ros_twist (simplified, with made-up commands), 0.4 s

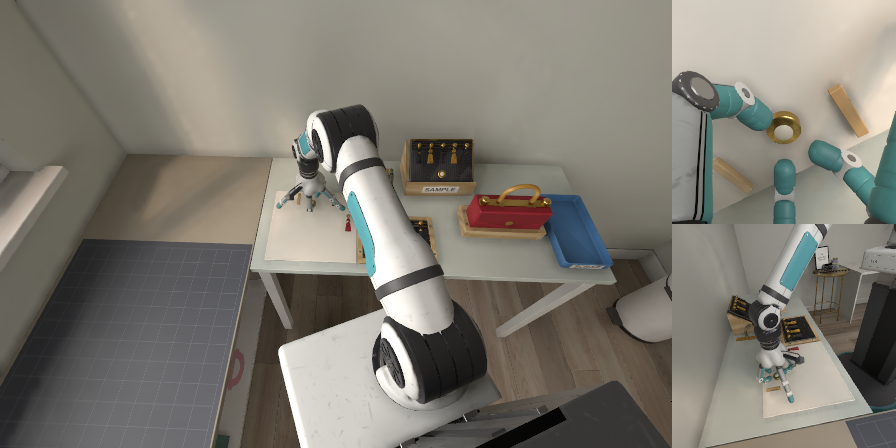R 700 4 20, 0 0 -100, 93 -38 0, 39, tips 0 -27 133, 112 -36 129, 16 22 133, -16 23 133, -111 -36 131. Camera 11 163 924, 52 -19 -83, -34 -94 0

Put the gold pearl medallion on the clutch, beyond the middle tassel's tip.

twist: {linear: {x: -0.001, y: 0.001, z: -0.030}, angular: {x: 0.00, y: 0.00, z: 0.00}}
gripper: {position: 0.039}
thumb: {thumb_x: 0.000, thumb_y: 0.000, thumb_z: 0.000}
index: {index_x: 0.000, index_y: 0.000, index_z: 0.000}
middle: {middle_x: 0.000, middle_y: 0.000, middle_z: 0.000}
ring: {ring_x: 0.000, ring_y: 0.000, ring_z: 0.000}
little: {little_x: 0.000, little_y: 0.000, little_z: 0.000}
